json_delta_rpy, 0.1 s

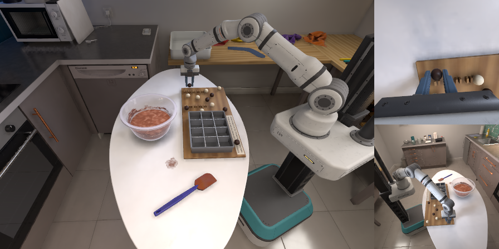R 345 -628 52, -1 0 -100, -92 40 1, 26. Base. Camera 818 307 688, -32 -65 -69, -90 44 1

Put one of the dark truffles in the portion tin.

{"arm": {"position": {"x": 0.0, "y": 0.0, "z": 4.5}}}
